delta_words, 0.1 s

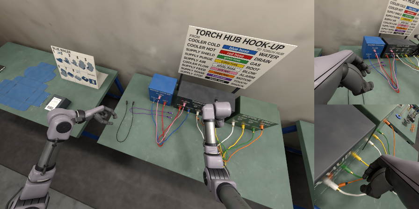R 350 741 247, -36 92 14, 90 38 -22, 16, tips 15 31 124, 22 62 125, 5 62 125, -11 40 66, -27 38 59. L -242 595 199, 63 72 -29, -27 -14 -95, 22, tips 15 -28 124, 22 -66 126, 5 -66 125, -11 -40 66, -27 -38 59. Base. Head 0 64. Camera 874, 0 90 44, 100 0 0

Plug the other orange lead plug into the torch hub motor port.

R right 4 down 6 near 28 ccw 10 tipright 7 open 1t500499500i500501500m500500500r500500500l500500500 L right 0t500500500i500500500r500500500l500500500 B500500500 E500500
